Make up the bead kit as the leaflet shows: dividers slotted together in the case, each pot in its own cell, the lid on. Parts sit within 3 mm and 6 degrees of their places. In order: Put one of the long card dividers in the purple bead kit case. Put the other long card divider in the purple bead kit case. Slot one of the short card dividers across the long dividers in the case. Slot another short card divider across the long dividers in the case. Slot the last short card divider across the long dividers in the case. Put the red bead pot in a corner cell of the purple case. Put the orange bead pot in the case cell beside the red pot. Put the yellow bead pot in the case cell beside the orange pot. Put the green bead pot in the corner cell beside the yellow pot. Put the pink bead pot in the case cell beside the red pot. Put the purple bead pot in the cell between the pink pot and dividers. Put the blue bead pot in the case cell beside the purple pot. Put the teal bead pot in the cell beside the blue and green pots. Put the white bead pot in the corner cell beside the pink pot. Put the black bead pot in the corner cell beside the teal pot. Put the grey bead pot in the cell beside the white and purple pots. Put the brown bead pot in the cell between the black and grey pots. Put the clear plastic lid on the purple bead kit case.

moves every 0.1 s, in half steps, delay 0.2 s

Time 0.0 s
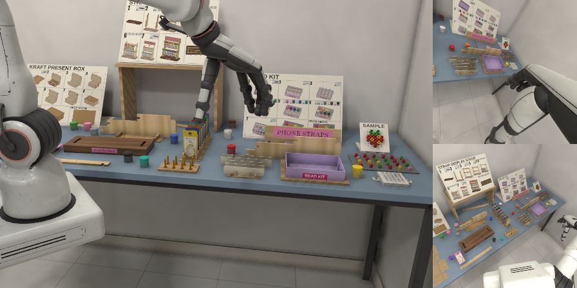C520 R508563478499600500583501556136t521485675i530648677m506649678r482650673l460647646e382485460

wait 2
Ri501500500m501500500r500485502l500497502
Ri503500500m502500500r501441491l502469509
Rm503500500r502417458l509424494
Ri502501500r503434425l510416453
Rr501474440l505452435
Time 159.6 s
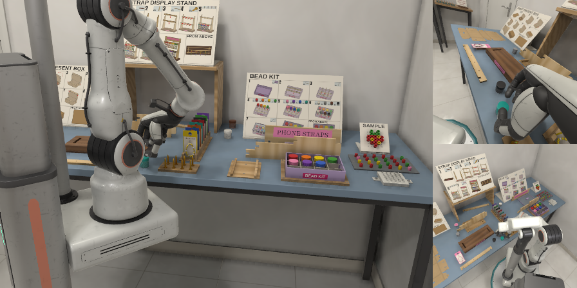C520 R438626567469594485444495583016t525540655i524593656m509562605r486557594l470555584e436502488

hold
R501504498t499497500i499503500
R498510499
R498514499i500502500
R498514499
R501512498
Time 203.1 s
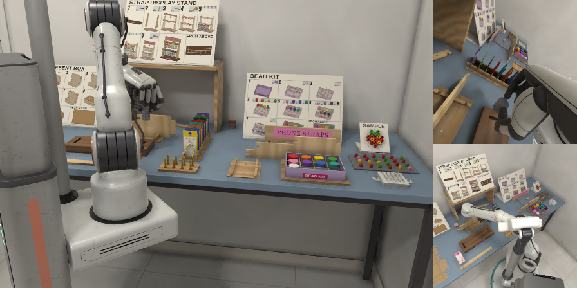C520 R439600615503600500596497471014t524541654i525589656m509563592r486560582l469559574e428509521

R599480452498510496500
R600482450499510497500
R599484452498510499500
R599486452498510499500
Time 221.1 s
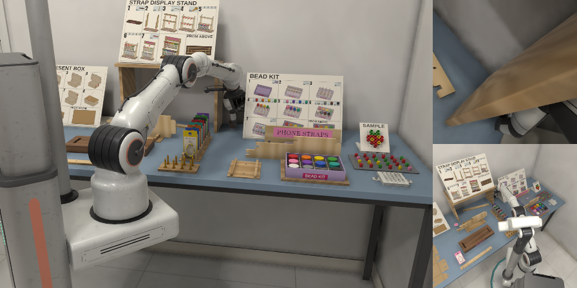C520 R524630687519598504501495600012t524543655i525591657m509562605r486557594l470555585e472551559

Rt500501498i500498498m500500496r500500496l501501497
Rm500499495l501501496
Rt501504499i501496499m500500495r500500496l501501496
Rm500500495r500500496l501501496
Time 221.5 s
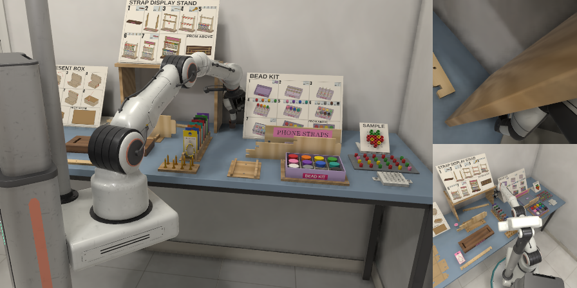C520 R524630687519598504501495600013t524542654i525589656m509562602r486557591l470556582e472551559

Rm500500496r500500496
Rm500500496r500501496l500501497
Rm500500496r499501496l500501497
R499494497m500501496l500501497
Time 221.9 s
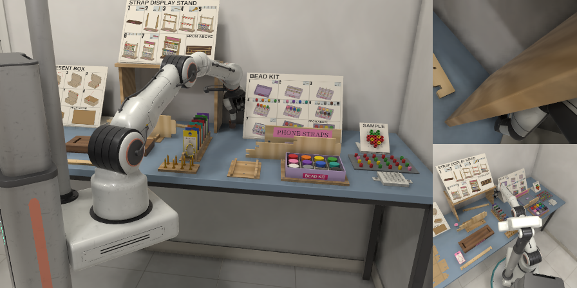C520 R524630687519598504501495600013t525542654i525589656m509562596r486557586l470557577e472551559

R499490497r499501497
R498486496
R498486492t500504499m500501499r500502499
R497488486503498499500
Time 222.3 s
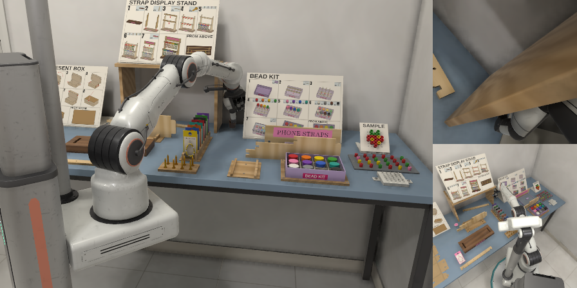C520 R524629687519598504501495600013t525542654i525589656m509563592r486558582l469558575e471550559

R497488482507496500500
R495490476510496499500
R495490474507496500500
R492490474507496500500
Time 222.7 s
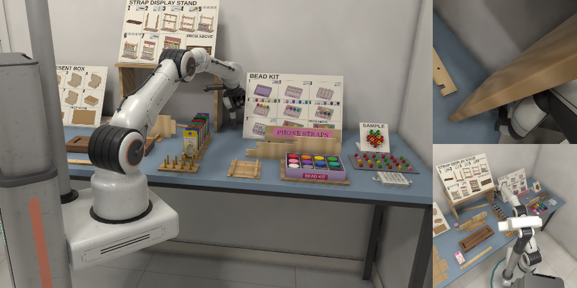C520 R523627684519598509499491600013t524542654i525589656m509564591r486560582l470558575e470543554

R493490473509496501500
R492490470508494502500
R494488471507494504500
R494488471509494505500
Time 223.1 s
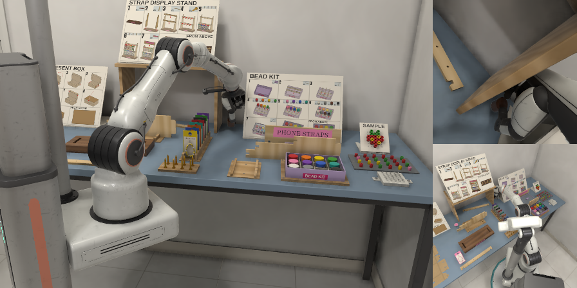C520 R522625679519597516495485599013t524542654i525589656m509564591r486560582l470558575e469535549

R491488472509494505500
R491486472509494505500
R491484472508494507500
R491486469505494508500
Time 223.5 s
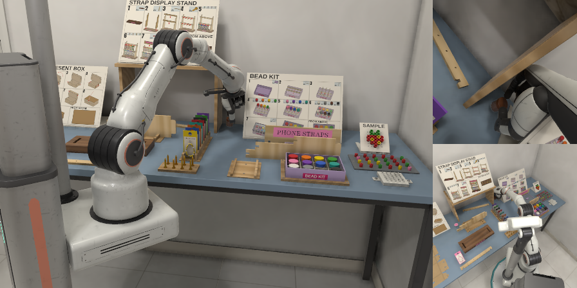C520 R520623673515596524491478597013t524542654i525589656m509564591r486560582l470558575e469529543

R491486469506496506500
R492486467506498506500
R494484466503500507500
R497484466501500505500
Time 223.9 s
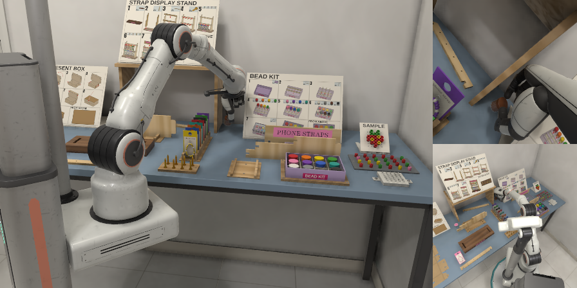C520 R518620667511595529490472596013t524542654i525589656m509564591r486560582l470558575e468525538

R502484466502502504500
R509482466502504504500
R513484463501506505500
R517486459498508503500
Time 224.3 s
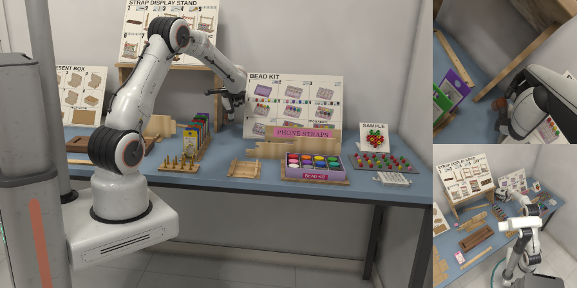C520 R518617660508595531492470595013t524542654i525589656m509564591r486560582l470558575e467520532

R524488456497512501500
R533486441496518500500
R541484424494522499500
R546482415492526498500
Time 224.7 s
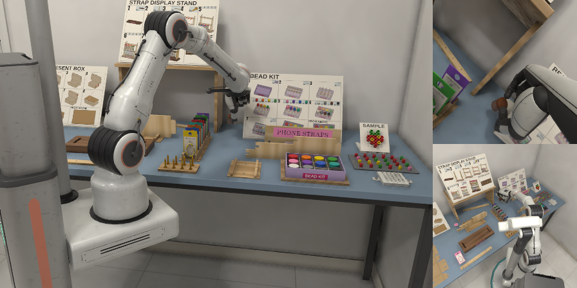C520 R524614650510595529502471596013t524542654i525589656m509564591r486560582l470558575e465516526

R548484412491526499500
R549484413491526499500
R550484411491528499500
R549484410491528499500
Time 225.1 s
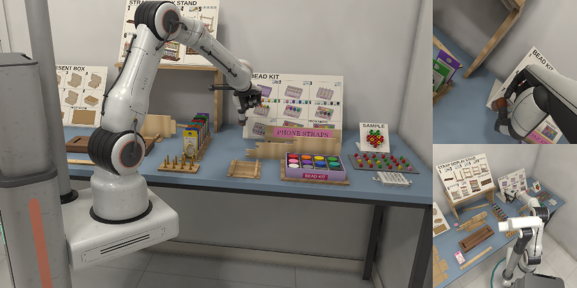C520 R535611631515596522521475595013t524542654i525589656m509564591r486560582l470558575e461510515

R551484407490528501500
R550486411490526501500
R553488411488528500500
R551488410490528501500
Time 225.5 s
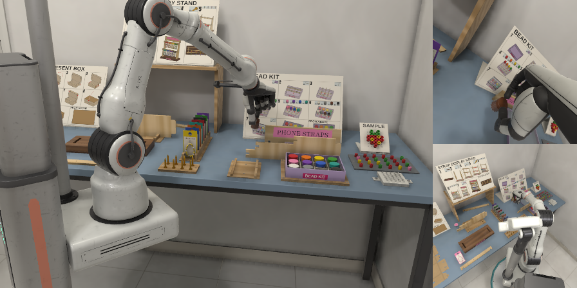C520 R546608611518598513540481589013t524542654i525589656m509564591r486560582l470558575e457506507

R551488410491528499500
R554488409490528501500
R554490409490528501500
R557492413492528502500
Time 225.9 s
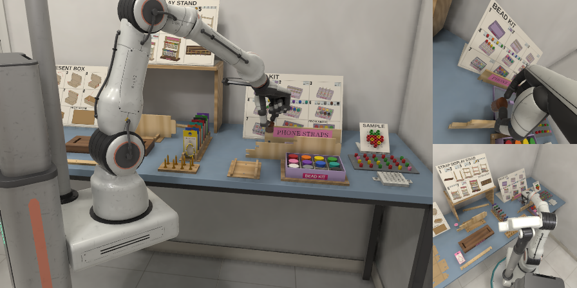C520 R557605591518598504559486580013t524542654i525589656m509564591r486560582l470558575e454505502

R560496415492528502500
R563498414491528504500
R565498415491526504500
R566500413491528504500
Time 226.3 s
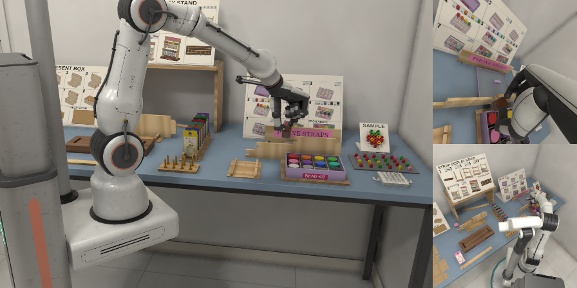C520 R570605572515599496574492566013t524542654i525589656m509564591r486560582l470558575e456505500

R563504417492528502500
R562512418492528502500
R560520422492526502500
R550532436493524503500
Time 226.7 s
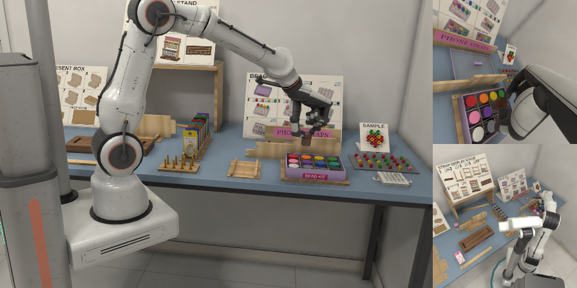C520 R583606554509599489587497550013t524542654i525589656m509564591r486560582l470558575e462507500

R536542456495520501500
R519544476496512500500
R506538494
R498520499498502499500
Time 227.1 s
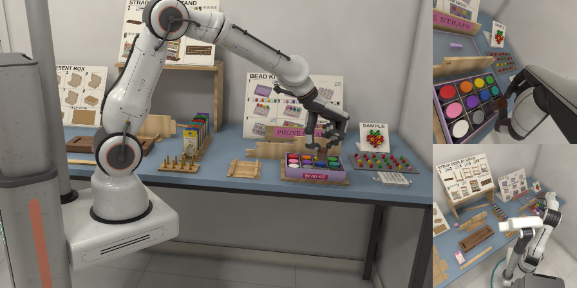C520 R591615543505599485593501537013t524542654i525589656m509564591r486560582l470558575e470510501

hold
R498498499
hold
hold
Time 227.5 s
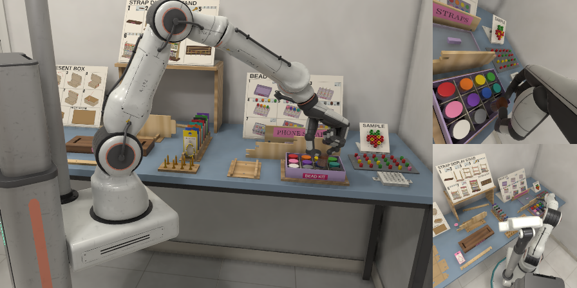C520 R591617543505599484593501536013t524542654i525589656m509564591r486560582l470558575e471510502

hold
R498500499
hold
hold
R497498501
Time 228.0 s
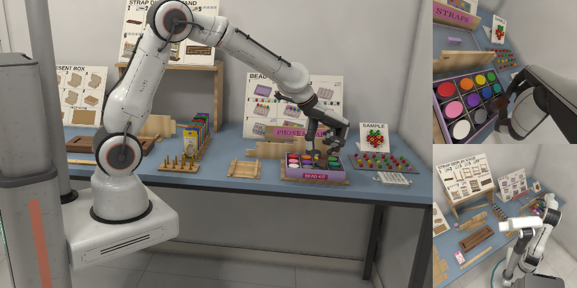C520 R591618543505599484593501536013t524542654i525589656m509564591r486560582l470558575e471510502

hold
R498498499
R499500497
R499506497499500502500
R499512497496500502500
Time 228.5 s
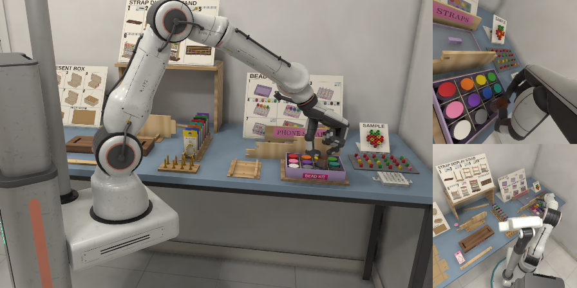C520 R591618544505599484593501536013t524542654i525589656m509564591r486560582l470558575e471510502

R498518499
R498522499
R497524498
R498524499
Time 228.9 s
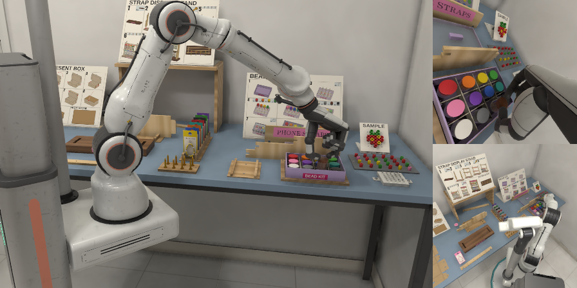C520 R591622543504598482593503536013t524542654i525589656m509564591r486560582l470558575e473511503

R498524499
R498518499
R499512497
R499506497
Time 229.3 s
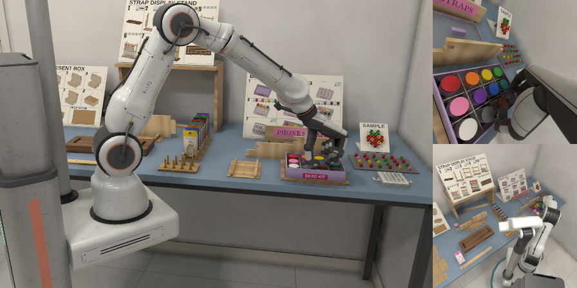C520 R591628543504598482593503536013t524542654i525589656m509564591r486560582l470558575e475512504

R498502499
hold
hold
hold
Rt500502500i500498499
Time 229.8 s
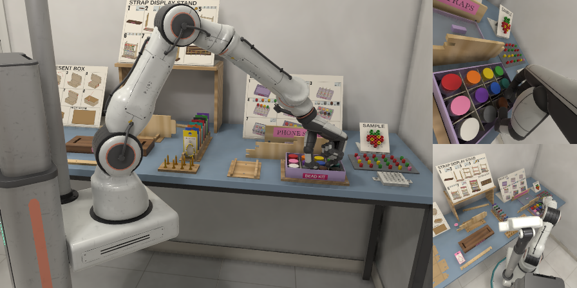C520 R591629543504598482593503536013t524542654i525589656m509564591r486560582l470558575e476513504

Rt501500500i500499500
Rt500499500i500501500
Rt500498500i500502500
Rt500497500i500503500
Rt499496500i499506500m500499505r500499503l500498503
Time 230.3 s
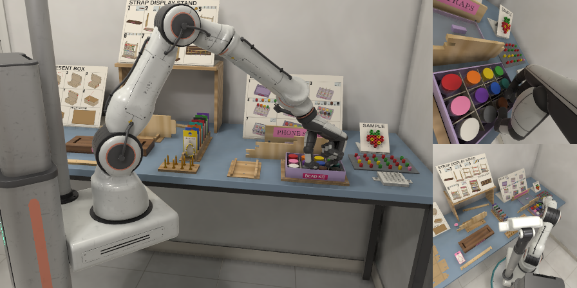C520 R591629543504598482593503536014t525541655i525589656m509564591r486560582l470558575e476513504

Rm500499508l501497504
Rm500500509r500496505l501497504
Rm499499508r500497505l501498504
Rr500498504l500500502
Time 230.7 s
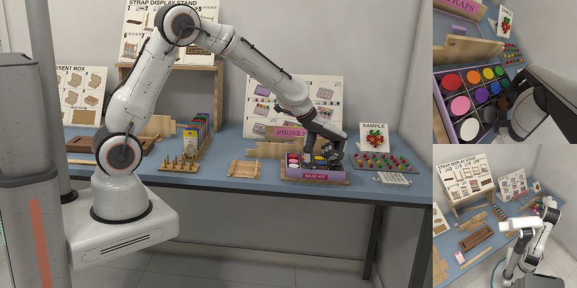C520 R591629543504598482593503536021t524537655i524595657m509562598r486558585l470556578e476513504

R498490499r500500503l501500502
R498474499r500501502l501501502
R502456497r500501502
R507444492r500501502l500500502
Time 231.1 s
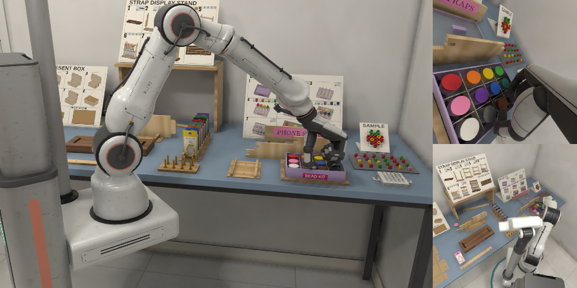C520 R591627543504598482593503536021t524537655i524596657m508561604r486556590l470554581e475512503

R509448489m500501501r500501502l500500502
R511460490
R509474493
R502488497
